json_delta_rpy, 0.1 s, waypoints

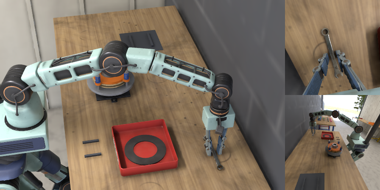R 674 -216 21, -1 0 -100, -100 1 1, 27. Base. Camera 210 -1338 1231, 14 76 -63, 98 -19 -1

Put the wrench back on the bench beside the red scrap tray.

{"arm": {"position": {"x": 0.1, "y": 0.0, "z": 1.9}, "rotation": {"roll": 0.0, "pitch": 0.1, "yaw": 0.0}}, "base": {"forward": 0.5, "left": -0.6, "turn_left": 0.0}}
